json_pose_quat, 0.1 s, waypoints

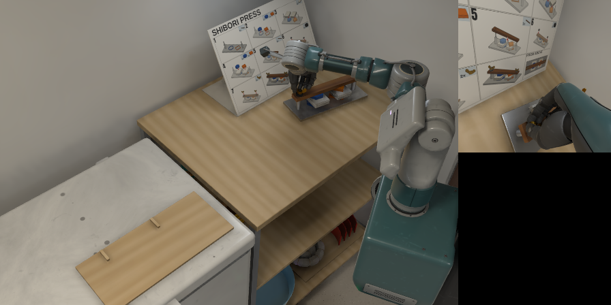R 449 -620 94, 1 1 -100, -3 -100 -1, 2, tips 15 40 123, 19 52 124, 4 61 125, -12 59 122, -27 55 109. Base. Camera 117 753 1179, 27 -66 -70, -92 -38 0
{"arm": {"position": [0.449, -0.620, 0.094], "rotation": [0.004, -1.000, 0.016, -0.006], "gripper": 0.002, "thumb": [0.015, 0.040, 0.123], "index": [0.019, 0.052, 0.124], "middle": [0.004, 0.061, 0.125], "ring": [-0.012, 0.059, 0.122], "little": [-0.027, 0.055, 0.109]}, "base": [0.000, 0.000, 0.000]}

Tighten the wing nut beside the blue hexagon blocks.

{"arm": {"position": [0.447, -0.625, 0.094], "rotation": [0.006, -0.975, 0.221, -0.006], "gripper": 0.000, "thumb": [0.021, 0.075, 0.102], "index": [0.019, 0.033, 0.114], "middle": [0.004, 0.049, 0.120], "ring": [-0.012, 0.051, 0.119]}}
